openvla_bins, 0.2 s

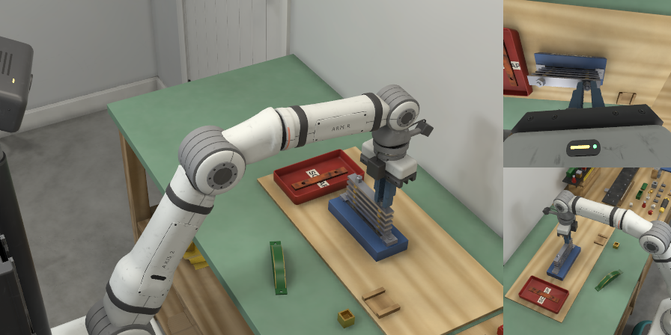R 271 64 1578, 1 79 61, 60 49 -63, 13. Base. Camera 1154, -1 -79 -62

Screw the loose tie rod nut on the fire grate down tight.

128 128 128 128 129 128 0 128 128 128
